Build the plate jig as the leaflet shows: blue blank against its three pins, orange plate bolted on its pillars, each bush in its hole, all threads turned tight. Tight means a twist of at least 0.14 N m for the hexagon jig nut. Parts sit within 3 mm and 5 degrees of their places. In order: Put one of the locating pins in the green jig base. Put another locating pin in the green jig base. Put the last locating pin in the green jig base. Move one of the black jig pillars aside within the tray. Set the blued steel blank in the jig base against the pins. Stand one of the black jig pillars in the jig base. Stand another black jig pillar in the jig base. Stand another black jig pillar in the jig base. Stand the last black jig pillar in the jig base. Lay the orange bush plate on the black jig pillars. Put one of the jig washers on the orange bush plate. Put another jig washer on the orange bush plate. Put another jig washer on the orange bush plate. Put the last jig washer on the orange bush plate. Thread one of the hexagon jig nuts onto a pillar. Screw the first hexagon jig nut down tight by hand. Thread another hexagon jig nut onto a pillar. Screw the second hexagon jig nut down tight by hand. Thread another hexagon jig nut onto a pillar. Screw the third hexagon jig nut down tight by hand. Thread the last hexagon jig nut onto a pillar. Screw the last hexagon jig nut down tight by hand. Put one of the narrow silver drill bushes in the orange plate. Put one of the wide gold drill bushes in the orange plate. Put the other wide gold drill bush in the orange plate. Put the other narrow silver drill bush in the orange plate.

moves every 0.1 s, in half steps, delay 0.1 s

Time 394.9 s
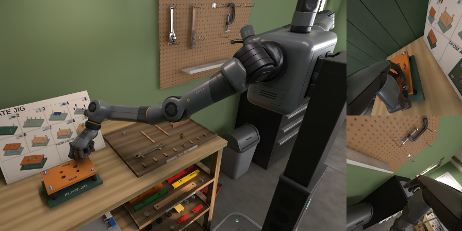C529 R617579603529593521527470592096t517487622i529606623m506607625r482607621e683524543 L403651435500600499555501584012t518474608i526434609m506456574r487460566e502588428

hold
hold
hold
L501500498500498500500t500499499i500502499
L501502498t500496499i500504499m500500498r500500498
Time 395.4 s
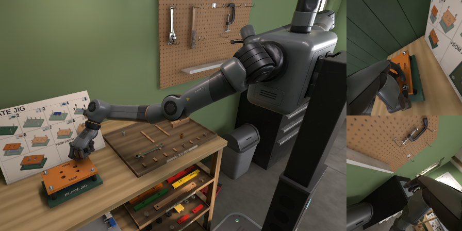C529 R617579603529593521527470592096t517487622i529606623m506607625r482607621e683524543 L403651435500600499553501585012t518474608i526434609m506456574r487460566e501587429

L499502497t500499500i500501500m500500501r500500501
Lm500500501r500500501
L500500500502498501500
Lt500499500i500503500
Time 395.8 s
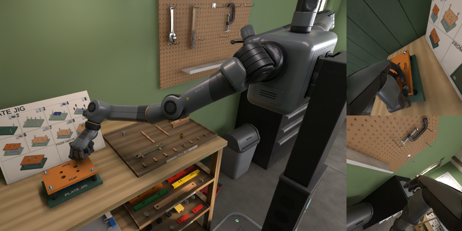C529 R617579603529593521527470592096t517487622i529606623m506607625r482607621e683524543 L403652435500600499553501585009t518472607i525436609m506456575r487460567e501587429

L500500500500500500500t500496500i500505500
Lt500495500
Li500505500
Li500505500
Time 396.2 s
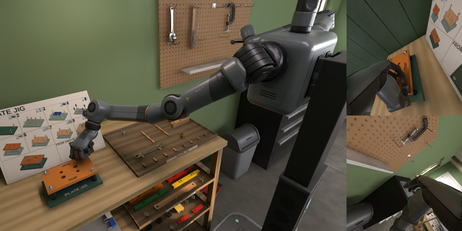C529 R617579603529593521527470592096t517487622i529606623m506607625r482607621e683524543 L403652435500600500552500585005t518469607i525440609m506456575r487460567e501587429

Lt500503500i500505500
L501500498t500501500i500501500
Lt501497498i500503497m500500499r500500499
Lt501495498i500503497m500500497r500500497
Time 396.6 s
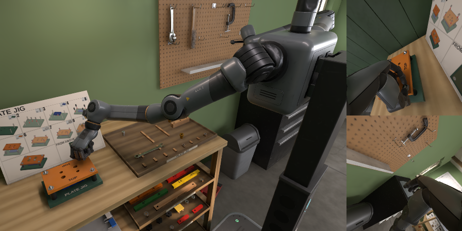C529 R617579603529593521527470592096t517487622i529606623m506607625r482607621e683524543 L403651435500600500552500585003t517470608i525444609m506456575r487460567e501587429

Lt500495499i499505498
Lt500495499m500500497r500500497
Lt500494498i499506497m500500497r500500497
Lt501493498i500508496m500500497
